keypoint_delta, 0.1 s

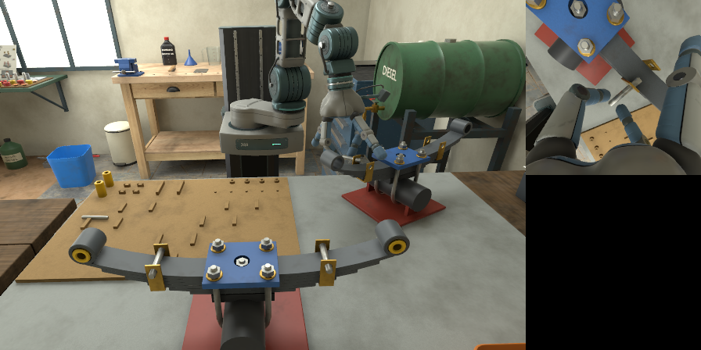R 199 336 747, 11 97 -20, -89 0 -45, 20, tips 0 -20 157, 124 0 138, 0 20 157, -124 0 138. Base. Camera 487, -1 46 89, 100 2 0

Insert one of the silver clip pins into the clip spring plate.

R500502501504499501496499497t500501499i500500500m500500500r500500500 B500500500
